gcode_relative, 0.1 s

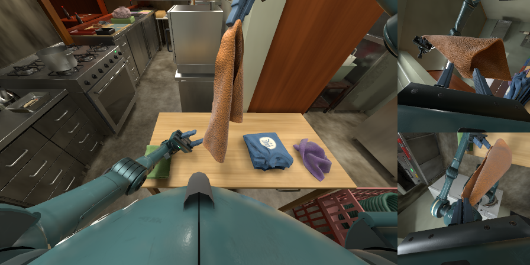R 445 -70 1378, -44 42 -79, 21 -81 -55, 2. L 456 5 1004, -20 -74 64, -17 -62 -77, 45. Base. Head 0 49. Camera 107 0 1429, 66 0 -75, 0 -100 0

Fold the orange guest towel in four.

T1 G91 G1 X0.0 Y0.0 Z0.0 A0.0 B0.0 C0.0 S0.0
T2 G91 G1 X-1.2 Y-4.9 Z0.0
